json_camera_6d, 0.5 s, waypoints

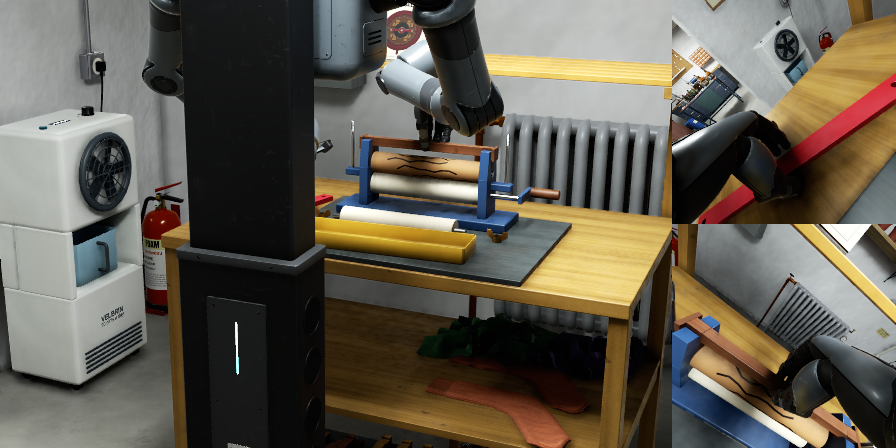R 203 -179 2290, 0 96 29, 43 -27 86, 11, tips 17 33 123, 25 60 124, 6 60 125, -14 60 121. L -144 -31 2376, -1 96 30, 77 19 -60, 42, tips 16 -18 123, 26 -76 125, 6 -76 124, -15 -76 121. Base. Camera 673, 0 -96 -29
{"right": {"position": [0.203, -0.179, 2.290], "rotation": [-0.905, -0.128, 0.406, 0.426, -0.265, 0.865], "gripper": 0.011, "thumb": [0.017, 0.033, 0.123], "index": [0.025, 0.060, 0.124], "middle": [0.006, 0.060, 0.125], "ring": [-0.014, 0.060, 0.121]}, "left": {"position": [-0.144, -0.031, 2.376], "rotation": [0.633, -0.225, 0.741, 0.774, 0.192, -0.603], "gripper": 0.042, "thumb": [0.016, -0.018, 0.123], "index": [0.026, -0.076, 0.125], "middle": [0.006, -0.076, 0.124], "ring": [-0.015, -0.076, 0.121]}, "base": [0.000, 0.000, 0.000]}

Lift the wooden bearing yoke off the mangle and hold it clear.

{"right": {"position": [0.203, -0.195, 2.285], "rotation": [-0.905, -0.128, 0.407, 0.426, -0.266, 0.865], "gripper": 0.000, "thumb": [0.020, 0.061, 0.112], "index": [0.024, 0.045, 0.118], "middle": [0.006, 0.050, 0.121], "ring": [-0.014, 0.055, 0.119]}, "left": {"position": [-0.139, -0.058, 2.367], "rotation": [0.676, -0.214, 0.705, 0.737, 0.205, -0.644], "gripper": 0.060, "thumb": [0.016, -0.008, 0.123], "index": [0.027, -0.084, 0.125], "middle": [0.006, -0.085, 0.124], "ring": [-0.016, -0.086, 0.121]}, "base": [0.000, 0.000, 0.000]}
